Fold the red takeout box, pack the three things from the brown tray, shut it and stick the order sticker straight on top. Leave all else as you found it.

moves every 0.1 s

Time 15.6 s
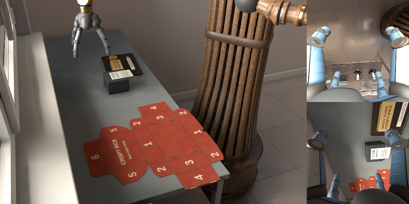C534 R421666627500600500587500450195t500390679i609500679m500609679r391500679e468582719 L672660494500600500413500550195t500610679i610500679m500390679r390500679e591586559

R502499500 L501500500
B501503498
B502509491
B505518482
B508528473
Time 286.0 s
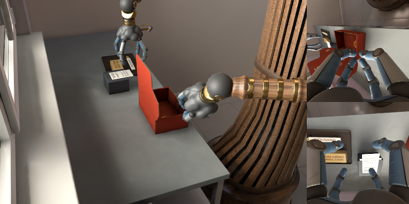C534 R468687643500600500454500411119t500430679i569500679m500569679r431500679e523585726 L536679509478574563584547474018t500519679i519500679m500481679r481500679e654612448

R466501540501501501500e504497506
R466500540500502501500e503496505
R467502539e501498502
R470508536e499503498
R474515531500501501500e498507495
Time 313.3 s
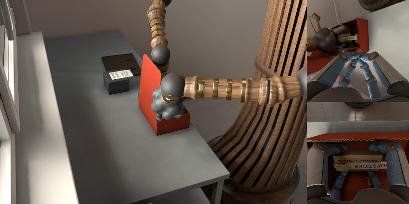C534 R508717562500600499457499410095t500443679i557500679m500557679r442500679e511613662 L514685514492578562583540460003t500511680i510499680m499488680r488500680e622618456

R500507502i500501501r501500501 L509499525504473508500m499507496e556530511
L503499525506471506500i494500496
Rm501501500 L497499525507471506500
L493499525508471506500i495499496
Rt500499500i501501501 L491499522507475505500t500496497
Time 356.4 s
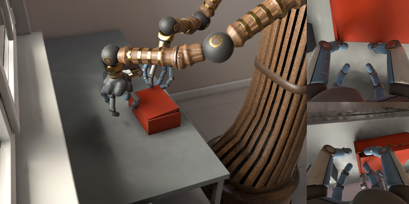C534 R503697588483596479455473415056t500462679i538500679m500538678r461500679e568655692 L464707555507598519594500465085t500553679i553500679m500447679r448500679e558617515

R500504500509500486500m501501501
R501504499509500486500e467491479
R500504499509500487500e463486485
R499503499507500489500e470487485
R500502499504500494500
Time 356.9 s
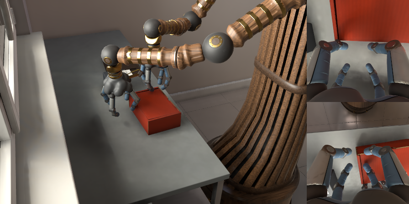C534 R503699588506600493452497412057t500462679i538500679m500538678r461500679e554651680 L464707555507598519594500465085t500553679i553500679m500447679r448500679e558617515

hold
hold
Rm500502501
hold
R501505501
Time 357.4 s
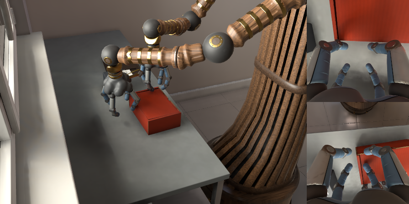C534 R503699588507600493452497412056t500462679i538500679m500538678r461500679e553651680 L464707555507598519594500465085t500553679i553500679m500447679r448500679e559617515

R501507501m500502502
Rm499503503
R502506501
Rm499504503
Rm499504504
R502505501m499505504 L501497500
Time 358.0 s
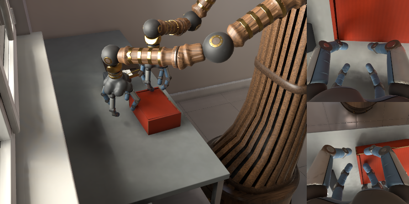C534 R503700588506600492452496412056t500462679i538500679m500537677r461500679e554651680 L464707555507598519594500465085t500553679i553500679m500447679r448500679e558617515

R502500501 L498490500
R502495502t500502500i496500500m499502503r503500500 L496480500
R502489504t500505500i494500499m500495500r505500500e485491505 L499468500
R502484507i494500500m500492499r505500500e479484514 L505460499499499500500t500498500i497500500m500503500r503500500
R503479512t500504500i496500500r505500500e479480520 L515463495496500502500t500492500i491500500m500508500r509500500
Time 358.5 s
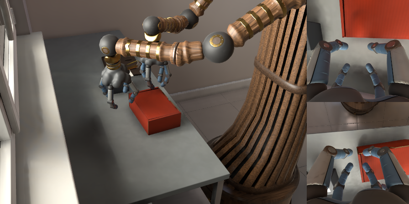C534 R503695590506600494452498412049t500466679i533500679m500534680r465500679e549648683 L463694555507598518594500465085t500552679i552500679m500448679r448500679e558615511

R504476516t500505498i492500497m500490496r508500497e479478524 L524471491493500504500t500489500i488500500m500512500r512500500
R505478516t500502500i499500500m500499499r502500500e480478524 L532479488491500505500t500489500i488500500m500512500r513500500e522511470
R504482513e481479520 L536486485490501506500t500489500i487500500m500512500r513500500e525512471
R502488508t500499501e487484512 L534491485490501505500t500498500i498500499m500502499r503500499
R501495503e494493504 L526494488492500504500t500493497i488500495m500512495r512500495
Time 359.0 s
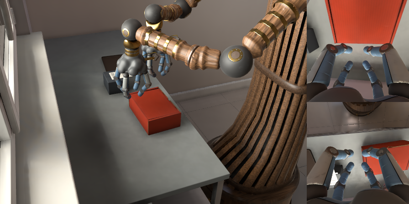C534 R505685597506600494452497412042t500469679i531500679m500530678r469500679e541638695 L477683549496600503593505464054t500537679i536500679m500463679r464500679e572621494

L516497493495500502500t500497500i496500500m500503500r504500500
Li498500501
Lt500499501i501500502m500500502
Lt500496499i494500498m500506498r506500498
Lt500500501i500500501m500500501r500499500
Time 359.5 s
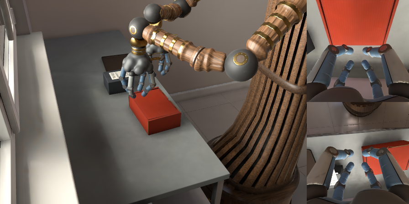C534 R505685597507600494452498412043t500469679i531500679m500531678r468500679e540638695 L482682546494600497593505464044t500532678i531500678m500468678r470500679e575622492

Lt500498499i496500499m500504499r504500498 B497495502
Lt500491497i488500495m500512495r512500495 B490484506
Lt500499501i502500501m500499501r497500501 B482471511
B476461514
Lt500505502m500493503 B472455516
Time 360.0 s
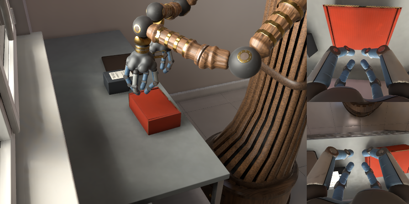C534 R508685605507600494455498411043t500469679i531500679m500531678r468500679e541638705 L487682554494600497594505467039t500530679i529500678m500471678r472500678e581622503

B472454516
B476459515
B482469512
B489482507
L501501495
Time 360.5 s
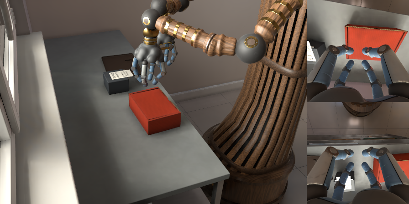C534 R512685623507600494459497409043t500469679i531500679m500531678r468500679e540638722 L494682570494600496596505471043t500532679i532500679m500469679r469500679e590622523

hold
hold
hold
hold
hold
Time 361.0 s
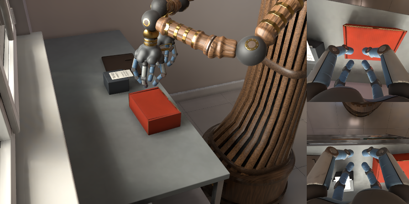C534 R513685621507600494459498409043t500469679i531500679m500531678r468500679e540638722 L494682569494600497596505472043t500532679i532500679m500469679r469500679e590622522

hold
hold
hold
hold
R499499502499507504500e495493509
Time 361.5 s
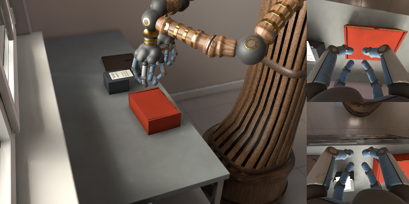C534 R513685622507600494459498409043t500469679i531500679m500531678r468500679e540638722 L494682569494600497596505472043t500532679i532500679m500469679r469500679e590622522

R496500504497514509500e500494516
R494500506495519513500e516506516
R493501507493523515500e528515514
R492502507491525516500
R491502506489526516500
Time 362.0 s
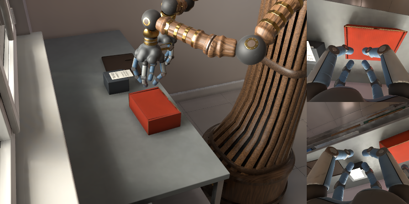C534 R507686625480597486431476432043t500469679i531500679m500531678r468500679e551642732 L494682569494600496596505472043t500532679i532500679m500469679r469500679e590622522

R491501506487525515500
R491501506486524515500
R492502507484523514500
R492502506482522514500
R491502507480521514500e529500520
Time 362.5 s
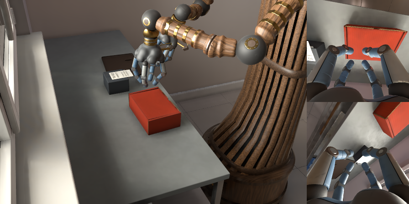C534 R500686628446581477421442480043t500469679i531500679m500531678r468500679e576651739 L494682569494600497596505472043t500532679i532500679m500469679r469500679e590622522

R490503507479520513500e511490525
R490504507478519512500e502486525
R491504506476517512500e501488521
R491504505475515512500e512495514
R491506504475513511500e527506503
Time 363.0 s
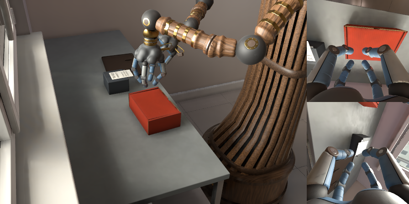C534 R493687631421553471439429536043t500469679i531500679m500531678r468500679e582646751 L494682569494600496596505472043t500532679i532500679m500469679r469500679e590622522

R487511502480509509500e517507496
R481517499486506507500e495503494
R479519497492503504500e481499493
R481518495e476498492
R489511497e483498495
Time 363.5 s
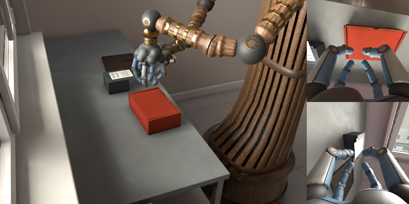C534 R483695630413537469451434558043t500469679i531500679m500531678r468500679e580647748 L494682569494600496596505472043t500532679i532500679m500469679r469500679e590622523

hold
hold
hold
hold
hold
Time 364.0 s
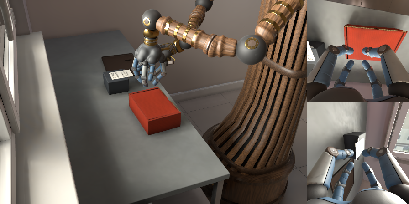C534 R482696630413537469451434557043t500469679i531500679m500531678r468500679e579647748 L494682569494600496596505472043t500532679i532500679m500469679r469500679e590622522

hold
R500499500
hold
hold
R496506498e489498497
